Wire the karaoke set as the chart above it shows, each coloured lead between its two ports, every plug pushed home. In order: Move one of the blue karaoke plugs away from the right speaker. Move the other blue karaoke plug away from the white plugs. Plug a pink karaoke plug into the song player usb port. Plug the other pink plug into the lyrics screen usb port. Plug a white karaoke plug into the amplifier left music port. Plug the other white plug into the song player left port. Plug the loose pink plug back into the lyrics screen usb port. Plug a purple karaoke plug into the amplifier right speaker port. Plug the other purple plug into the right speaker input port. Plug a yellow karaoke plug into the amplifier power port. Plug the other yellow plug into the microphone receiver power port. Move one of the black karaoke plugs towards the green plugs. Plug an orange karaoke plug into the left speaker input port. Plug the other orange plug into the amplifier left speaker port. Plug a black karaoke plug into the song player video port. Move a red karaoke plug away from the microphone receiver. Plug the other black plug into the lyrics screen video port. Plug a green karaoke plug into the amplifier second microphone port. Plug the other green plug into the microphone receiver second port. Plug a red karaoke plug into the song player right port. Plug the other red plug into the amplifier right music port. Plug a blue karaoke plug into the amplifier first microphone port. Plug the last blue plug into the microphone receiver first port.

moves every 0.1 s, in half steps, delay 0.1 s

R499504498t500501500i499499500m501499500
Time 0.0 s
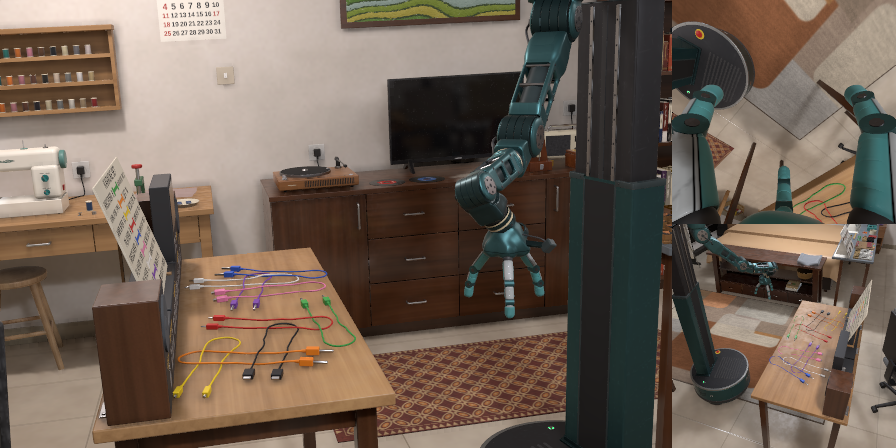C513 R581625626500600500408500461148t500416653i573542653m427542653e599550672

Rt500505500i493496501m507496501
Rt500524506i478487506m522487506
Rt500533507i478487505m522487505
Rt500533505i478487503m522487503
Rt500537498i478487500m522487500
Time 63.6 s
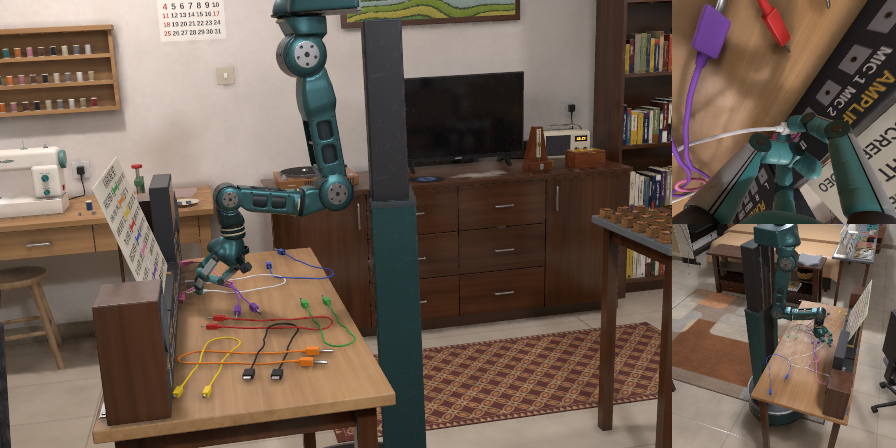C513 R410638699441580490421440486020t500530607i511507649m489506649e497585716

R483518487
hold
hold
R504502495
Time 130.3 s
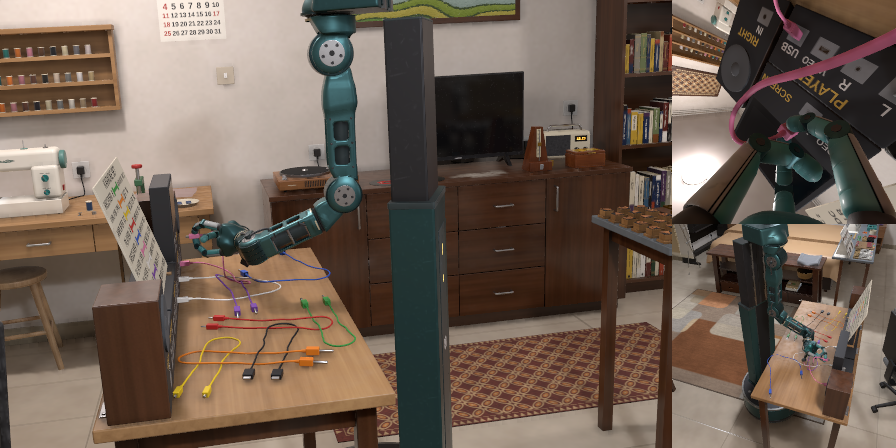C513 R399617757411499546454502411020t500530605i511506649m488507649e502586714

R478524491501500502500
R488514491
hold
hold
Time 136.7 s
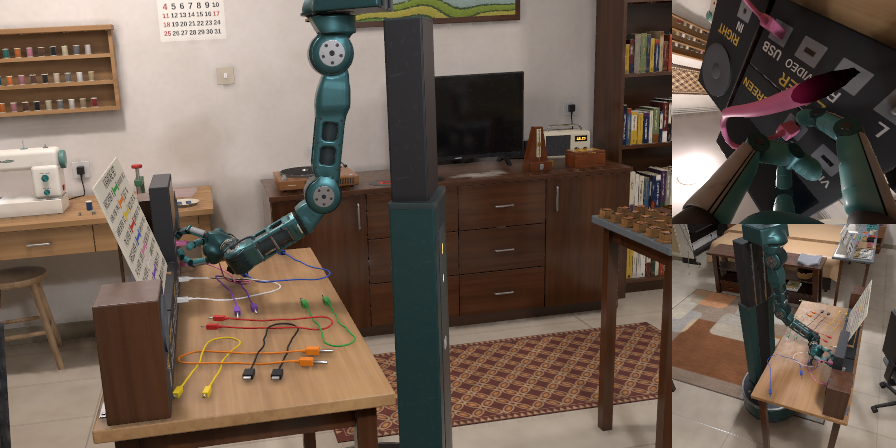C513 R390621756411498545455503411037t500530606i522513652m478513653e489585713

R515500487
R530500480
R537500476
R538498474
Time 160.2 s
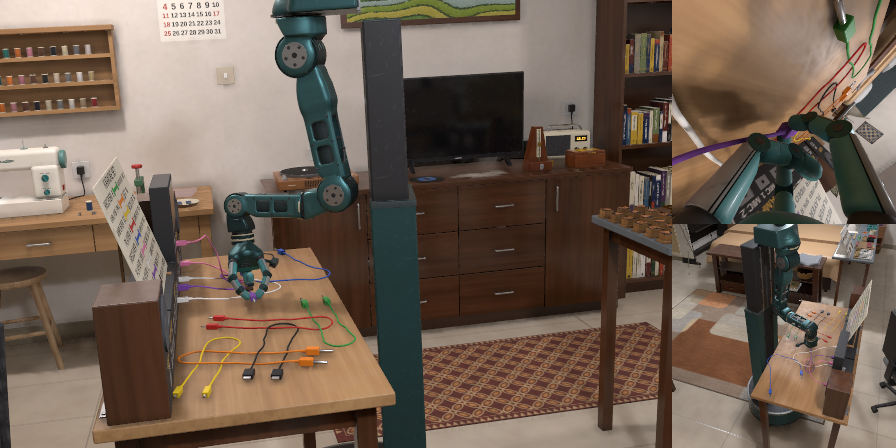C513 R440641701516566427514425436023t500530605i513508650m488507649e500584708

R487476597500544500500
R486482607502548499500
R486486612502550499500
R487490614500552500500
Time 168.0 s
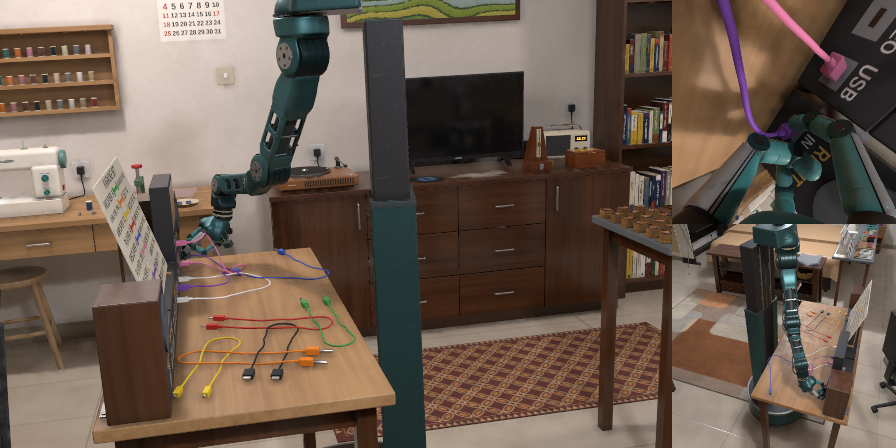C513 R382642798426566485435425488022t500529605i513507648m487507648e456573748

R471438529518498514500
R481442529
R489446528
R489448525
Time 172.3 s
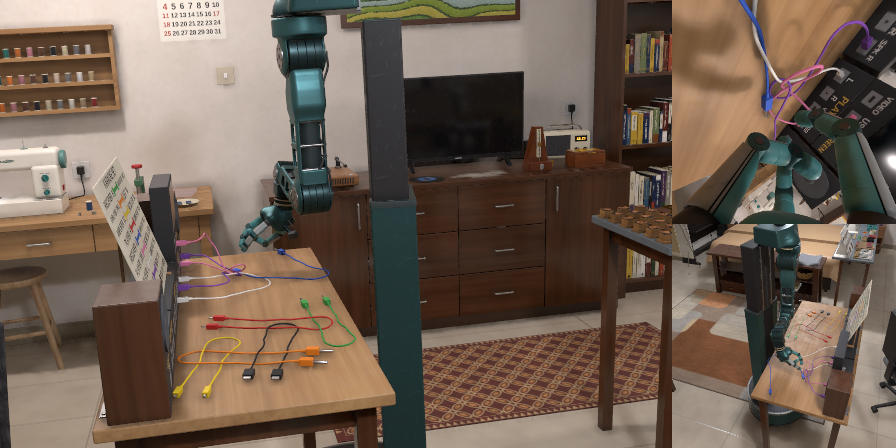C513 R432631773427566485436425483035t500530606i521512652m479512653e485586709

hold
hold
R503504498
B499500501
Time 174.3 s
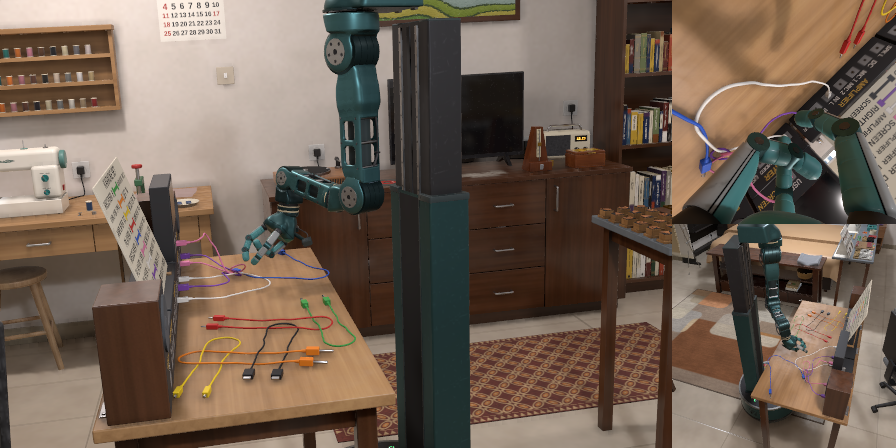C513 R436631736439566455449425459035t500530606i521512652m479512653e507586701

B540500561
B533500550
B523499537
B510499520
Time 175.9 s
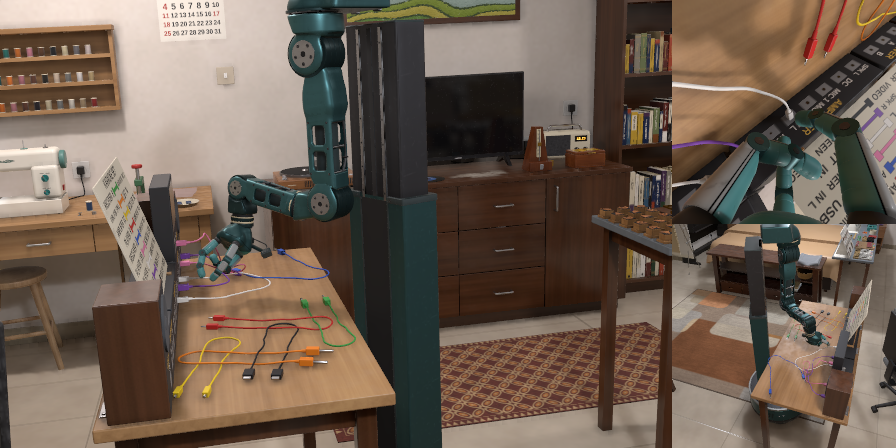C513 R415632709450566444458425449035t500530606i521512652m479512653e492586689

R503506426495498504500
R503508396494498505500
R504510378492498506500
R503510372492496506500
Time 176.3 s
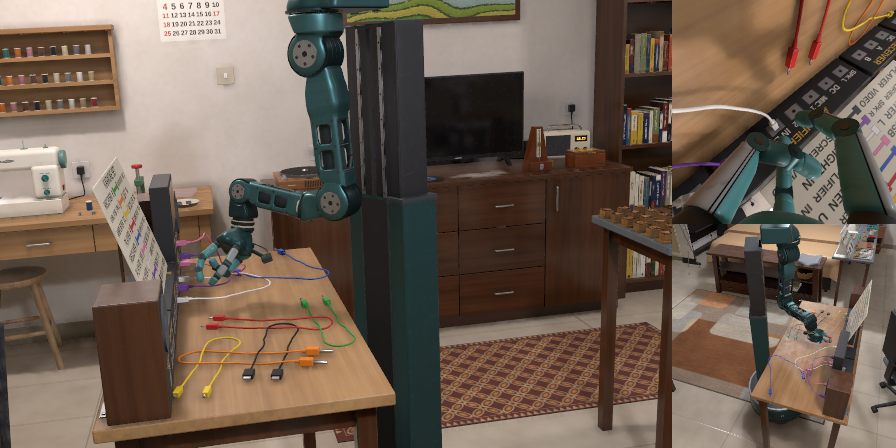C513 R416632697449563442460422451035t500530606i521512652m479512653e499585687

R502508374492496503500
R502508382494498502500
R502506387
R502506392499498498500
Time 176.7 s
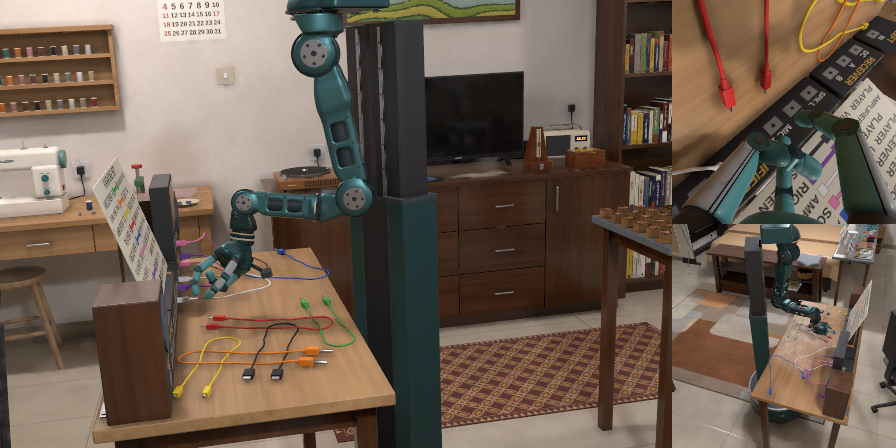C513 R418632675448558438464419454035t500530606i521512652m479512653e508584691

R502506394
R501508397500496497500
R500510396502496496500
R500514391505498494500
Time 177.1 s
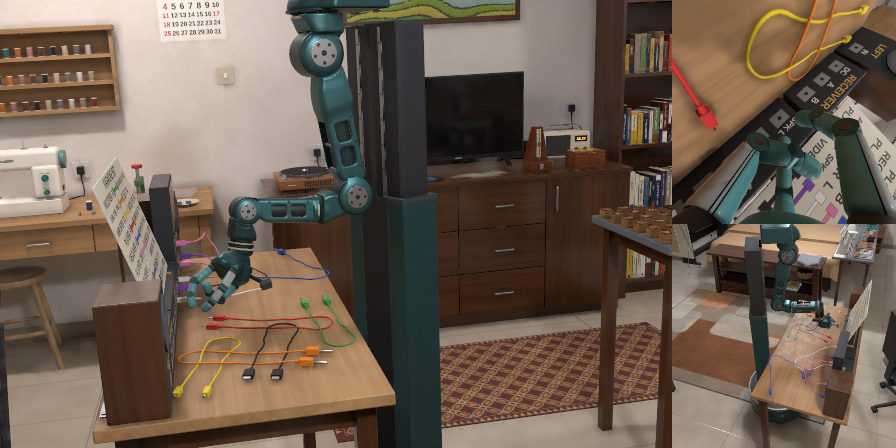C513 R419633651449558437465419454035t500530606i521512652m479512653e503584698

R502518384507498492500
R503522379508498491500
R503526379510496490500
R504530383510496490500
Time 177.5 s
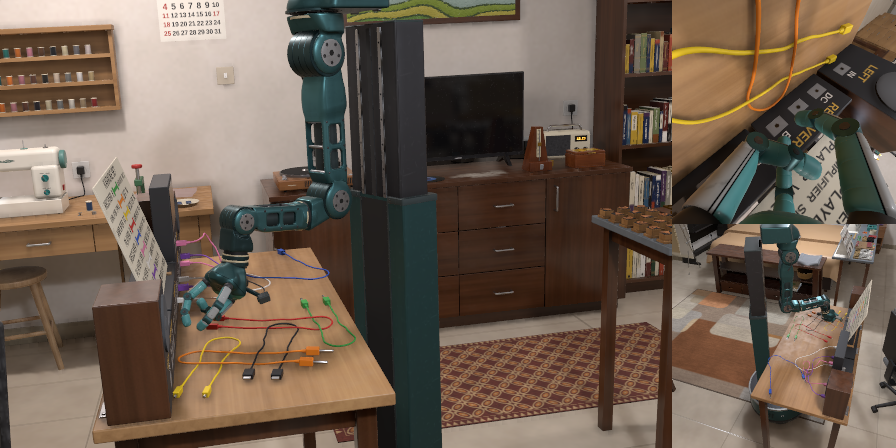C513 R420634631451562438463421451035t500530606i521512652m479512653e489586692

R502530402510498490500
R502524424508498491500
R500518453505498494500
R499512478
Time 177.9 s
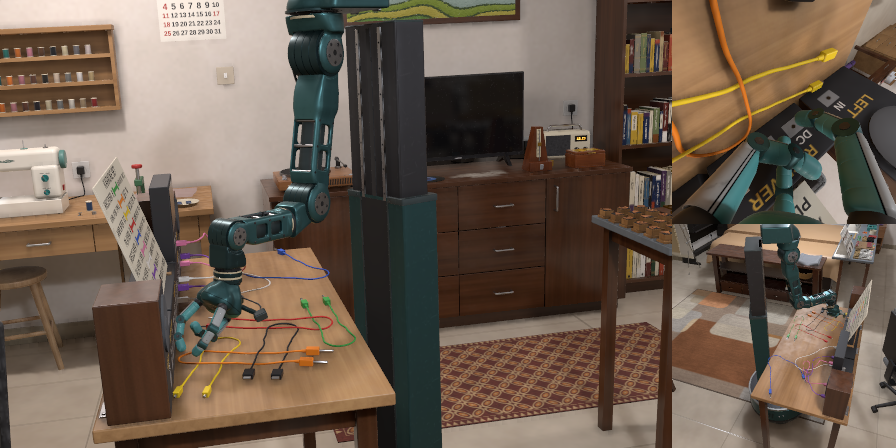C513 R422639608457570443459428444035t500530606i521512652m479512653e478584677

hold
R498506497
hold
R498516497
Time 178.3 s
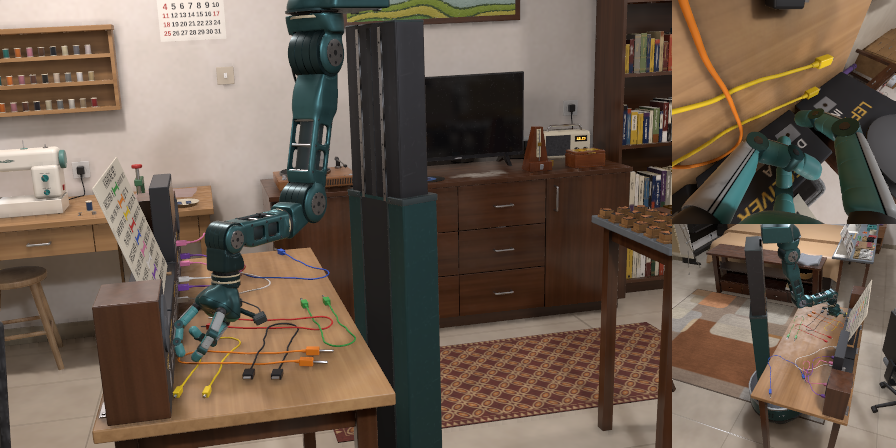C513 R422640605458571443458429443035t500530606i521512652m479512653e477583675

R496534498500502500500
R496546498
R496544495502502499500
R498534494502502499500
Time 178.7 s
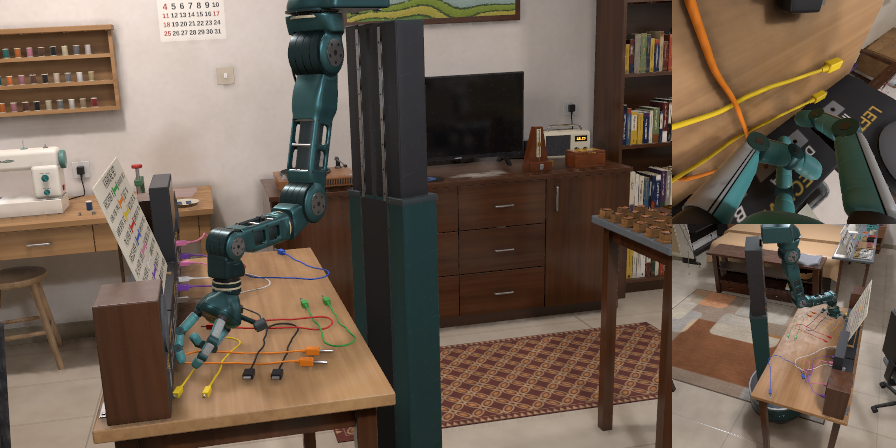C513 R422645605457570443458429444035t500530606i521512652m479512653e477583675

hold
R498512494
hold
hold
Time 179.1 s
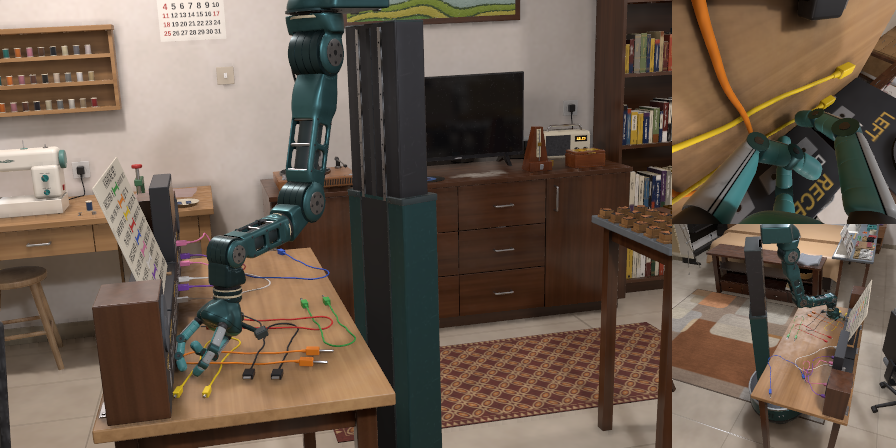C513 R422648606457571444457429444035t500530606i521512652m479512653e476583674

hold
hold
R495512494
R494514492
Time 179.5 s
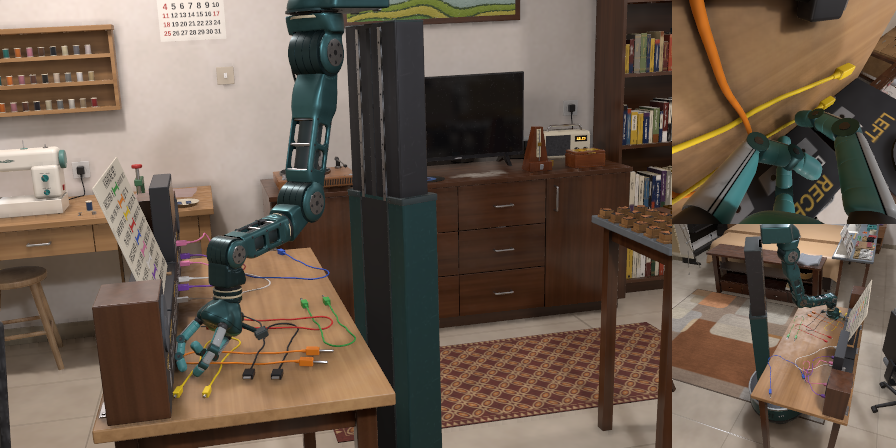C513 R422648605457571444457429444035t500530606i521512652m479512653e476583673

R493516490
hold
hold
hold
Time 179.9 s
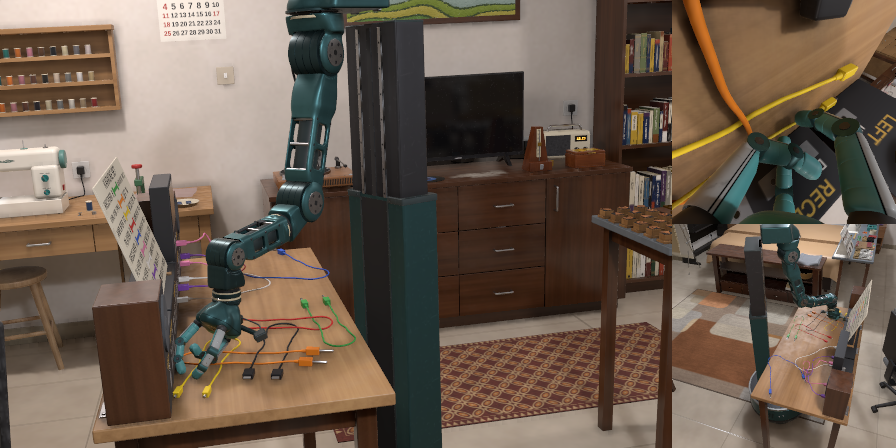C513 R421649605457571444457429444035t500530606i521512652m479512653e475583672

Ri491495501m505497500
Rm509495501
Ri491495501
Ri491495500
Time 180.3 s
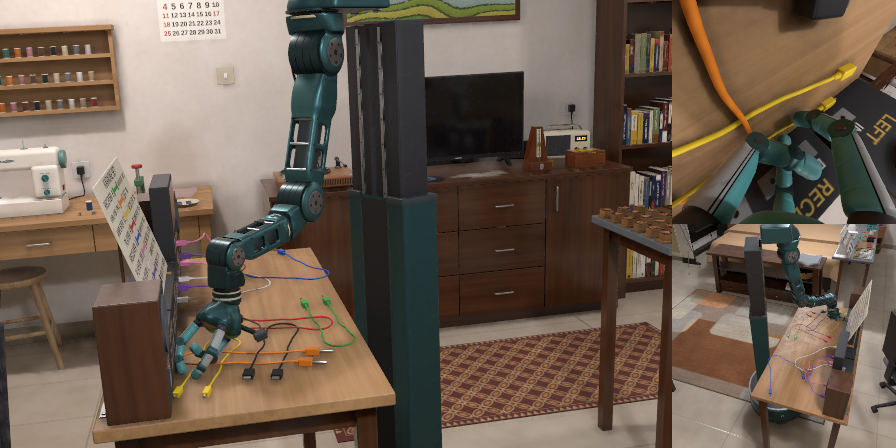C513 R421649604457571444457429444030t500530606i518510654m483510653e475583672

Ri491495500
Ri490494499
Ri489494498m502499500
R495520496i490494497
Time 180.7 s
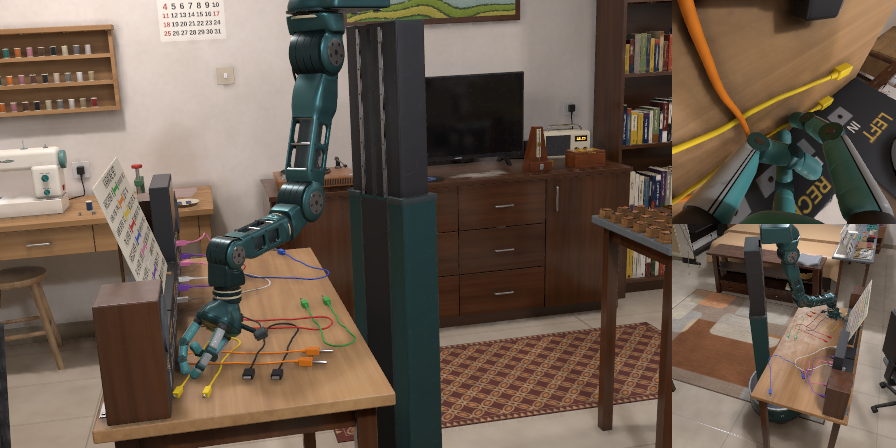C513 R422648604457570443457429444023t500530606i513508656m488507654e475583673

Rm501499500
hold
hold
hold
R508520504
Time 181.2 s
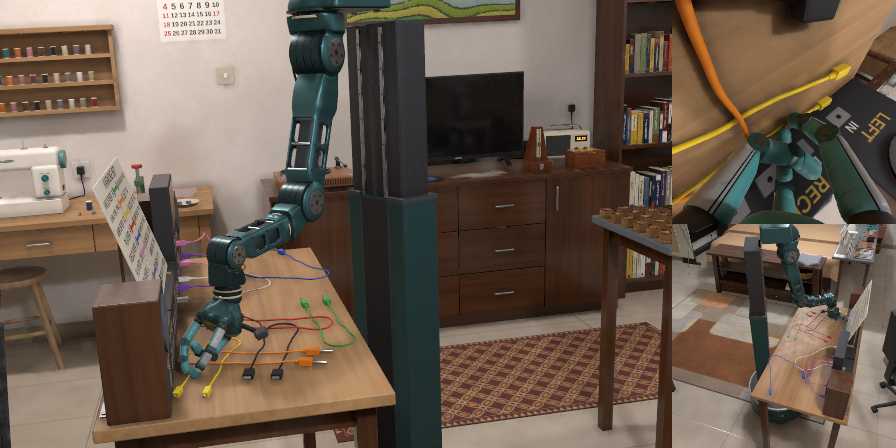C513 R422648604457570442457428445021t500530606i512507657m489506654e475583673

R521520512
R540520520
R552520527
R553520525
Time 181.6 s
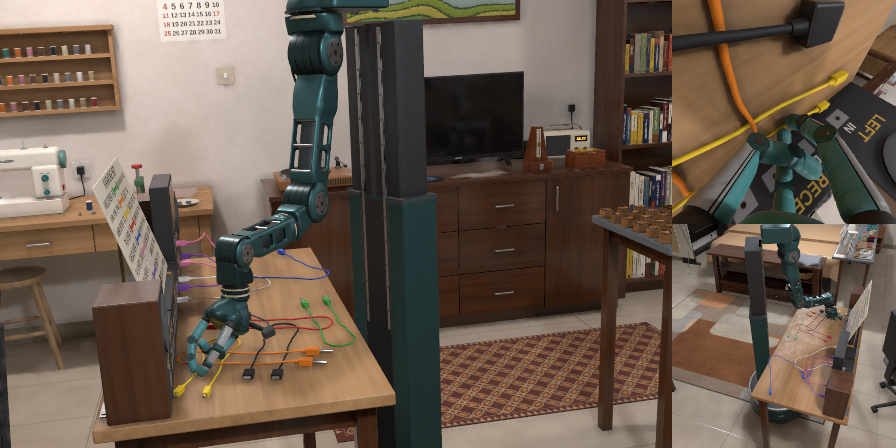C513 R427648607456569443457428445019t500530607i509505656m489506654e478584676

R544520520
R525520511t500499499
R511520505
hold
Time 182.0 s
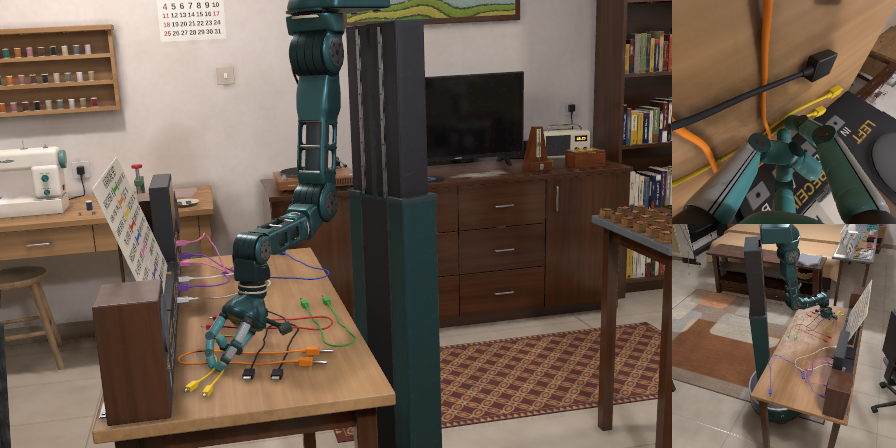C513 R434648610456569443457428445017t500529606i508504655m489506654e483585682

hold
Rt500501501i501501500m498501499
Ri507504501m495503499
Ri509505500
Ri509505499m495503499
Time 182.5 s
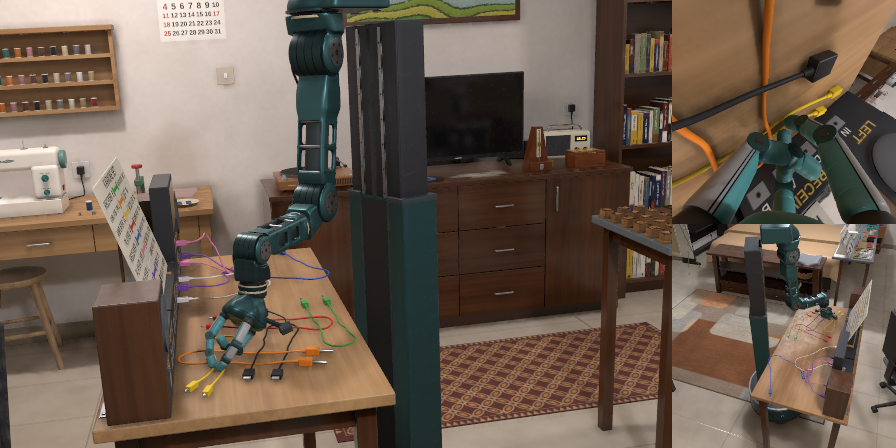C513 R434648610456570443457428445019t500530606i509505655m488507653e483585682

Rt500499499i510506500
Rt500499498i511506502
Ri509505505
Ri499500503
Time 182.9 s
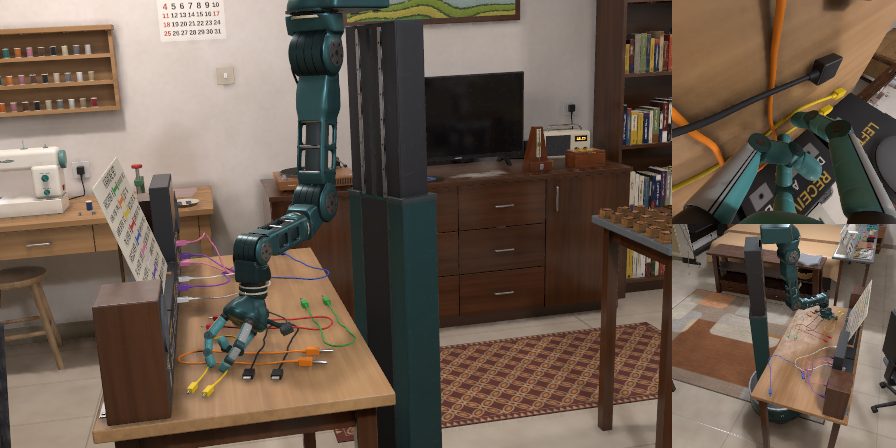C513 R434649611457570444457429444028t500529606i516509654m483510652e483585683

Rt500500501i491495501
Ri491495500
Ri489494499
Rt500501501i485492496
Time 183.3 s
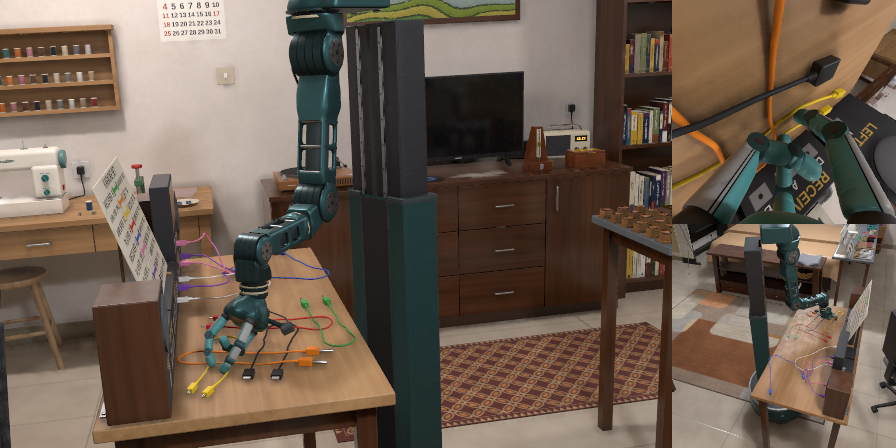C513 R435648611457570443457429444031t500529605i519511658m483510652e483585683

R496512498i482490493
R496496498i484491492
R497478500i490494494
R496464495i503501498
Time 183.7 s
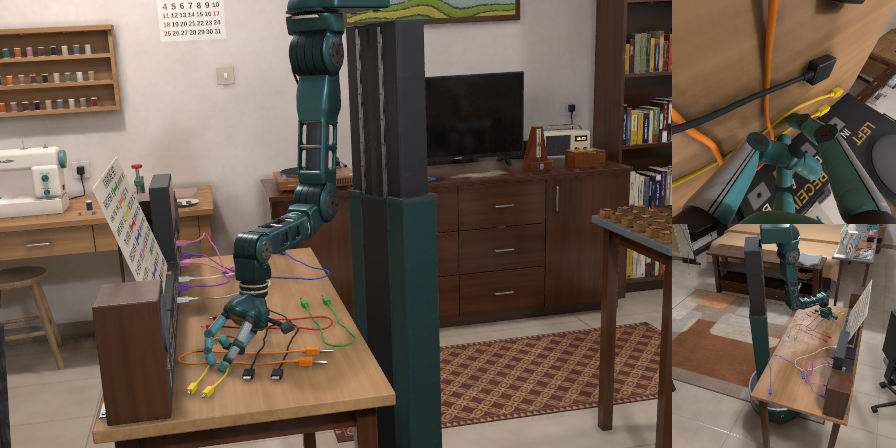C513 R435647611457571444457429444022t500530606i507504655m483510652e484585683

R498466497i509505500
R499482496i510506500
R498498494i509505501
Rt500499499i507504501
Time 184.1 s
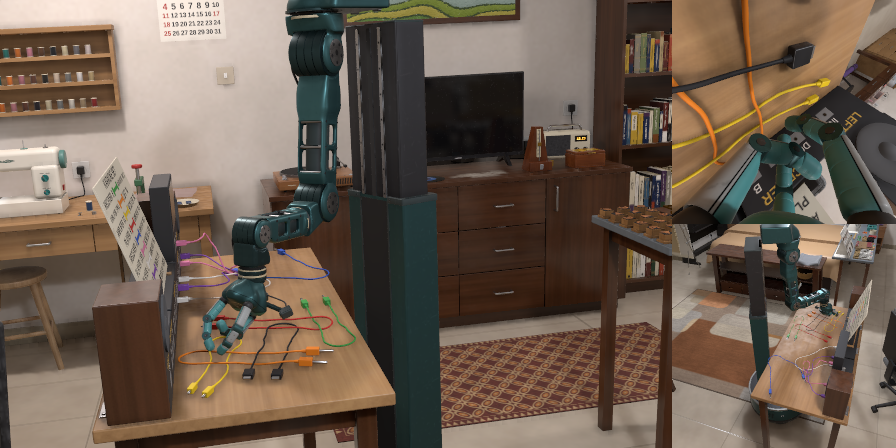C513 R435639611457571444457430444024t500530606i510506652m483510652e484585683

R496508495
hold
hold
Rt500500501
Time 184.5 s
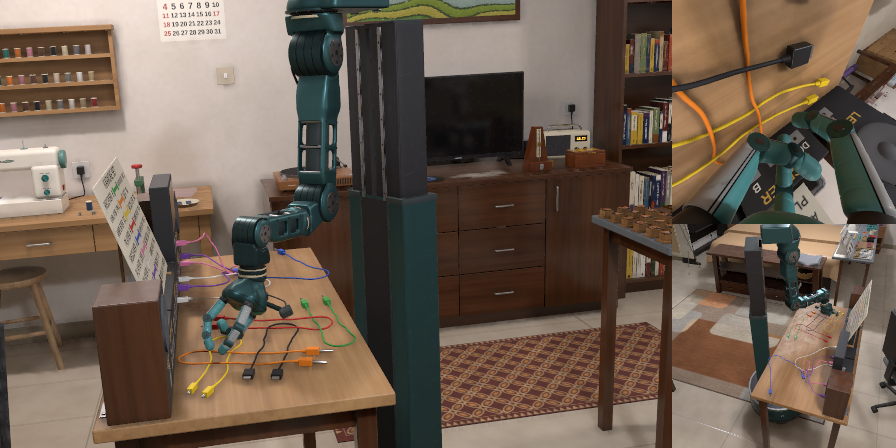C513 R435639611457571444457429444029t500529605i517510653m483510652e484585683

R498508497
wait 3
Ri503502499m497502500
hold
Ri503502500
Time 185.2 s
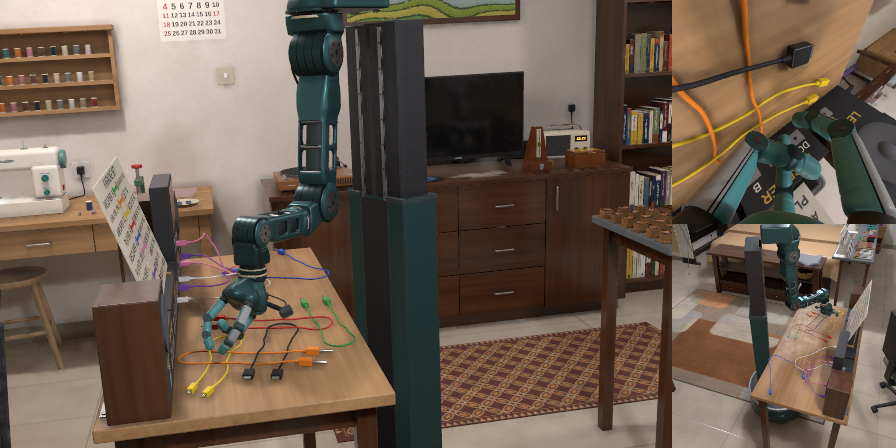C513 R435639611457571444457429444030t500529606i517510653m482510652e484585684

hold
hold
hold
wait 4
R491500477503502498500
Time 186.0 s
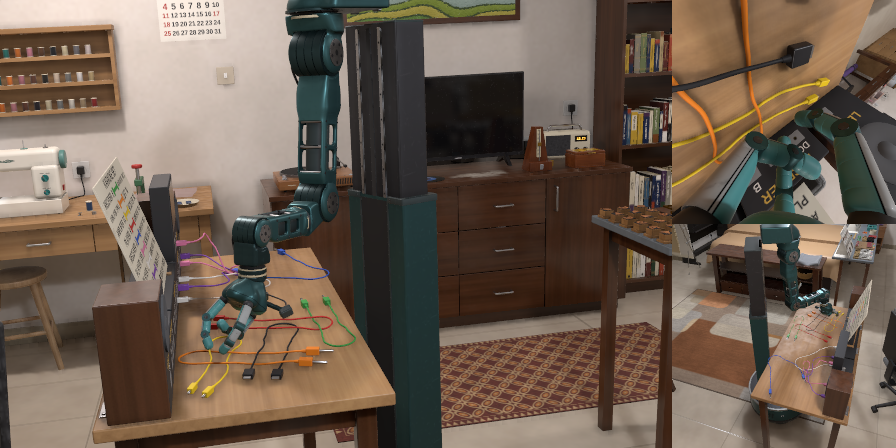C513 R435639611457571444457429444034t500529606i520512653m480512652e484585684

R484494457506506495500
R473496433510508493500
R468502419513510491500
R467512415512512489500
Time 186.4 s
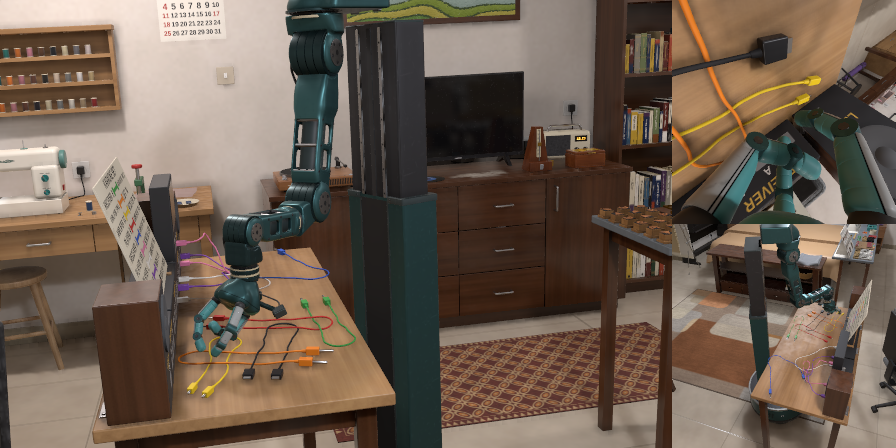C513 R431637602457575449452434442034t500529606i520512653m480512652e479584675

R471530427513510488500
R479540448513508491500
R486540468511506492500
R496534488
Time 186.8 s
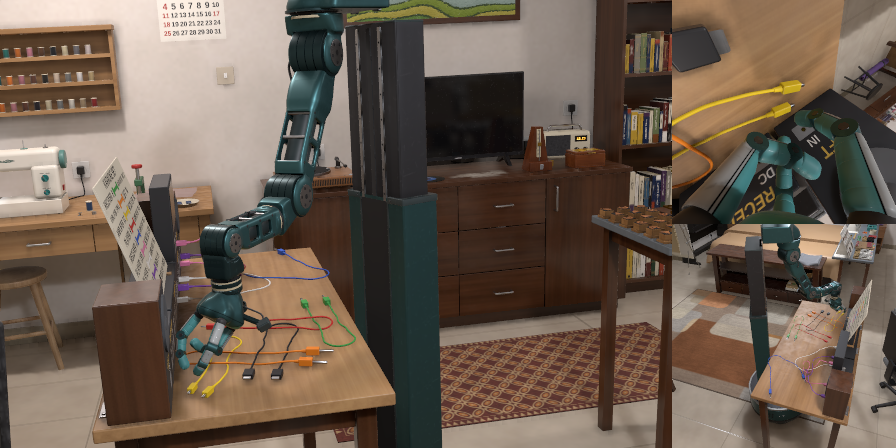C513 R426641589459581458444442441034t500529606i520512653m480512652e470576655

R497522500505500496500
R497510502
hold
R497500502
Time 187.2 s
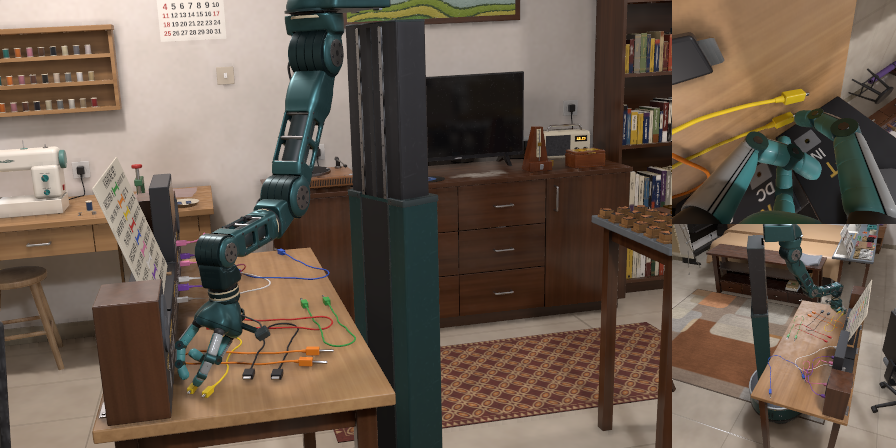C513 R426644588461584461442445439034t500529606i520512653m480512652e469575654

R498498507497500500500
R498494507
R498492504
R497494500497500502500
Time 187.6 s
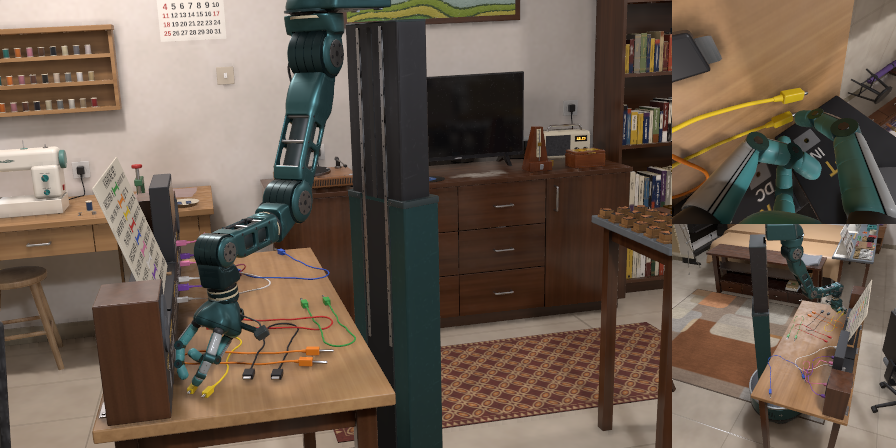C513 R426644588461583461442445440034t500529606i520512653m480512652e470577657

R498498494
R497500490
R497500485500500500500
R498502487500500500500
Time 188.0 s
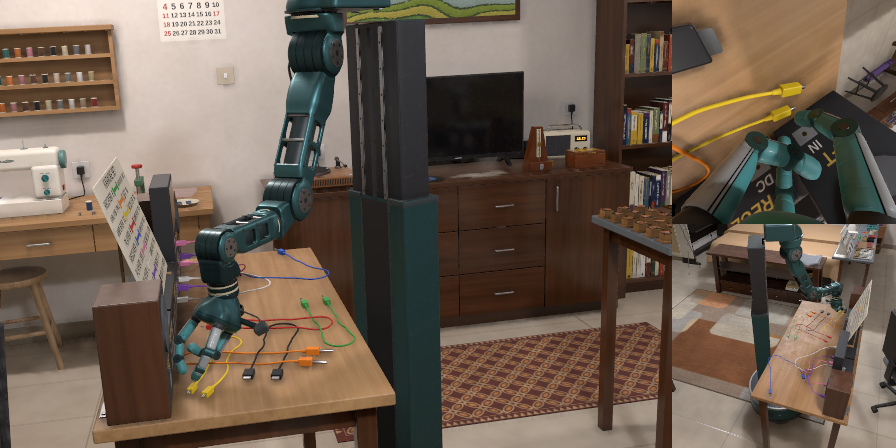C513 R425642588460582459443443441034t500529606i520512653m480512652e470576657

R499504488
R497504490
hold
hold
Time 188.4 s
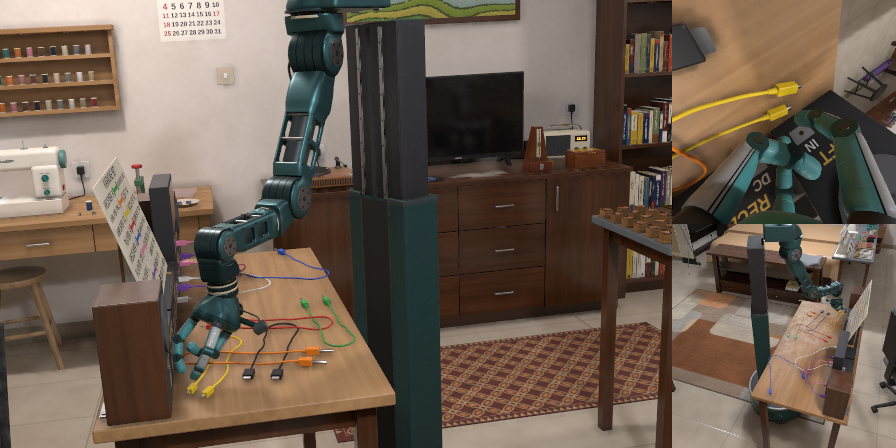C513 R425641588460582459443443441034t500529606i520512653m480512652e469576655

R499506496
R499504496498500501500
hold
R499504498500500500500
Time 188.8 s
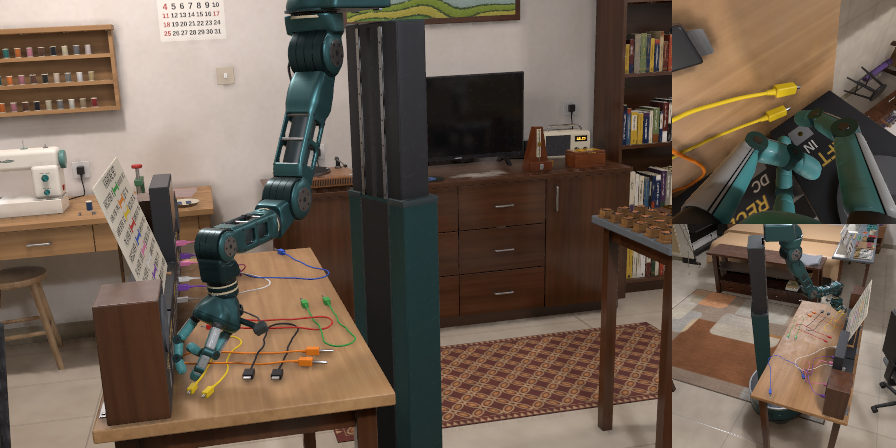C513 R425641587460582459443442441034t500529606i520512653m480512652e469576656

hold
hold
hold
hold
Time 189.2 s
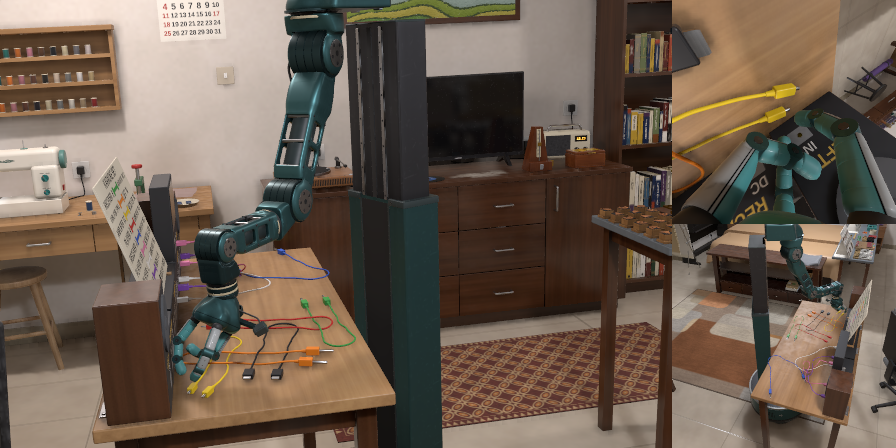C513 R425641587460582459443443441034t500529606i520512653m480512652e470576657

hold
hold
R500502500
hold
